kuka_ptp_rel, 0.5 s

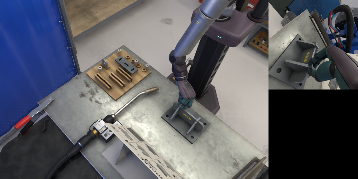R joints -19 54 -16 111 -72 -49 -2, 498 161 106, 35 4 -94, 4 100 6, 3, tips 14 36 125, 24 53 126, 6 55 125, -10 43 56, -22 42 51. Torso joints 805. Base. Camera 1091 375 1072, -42 -37 -83, -70 71 3

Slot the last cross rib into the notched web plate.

PTP_REL {A1 0.06, A2 -1.06, A3 0.11, A4 1.50, A5 2.16, A6 -0.25, A7 -1.75}
GRIP(0.0)
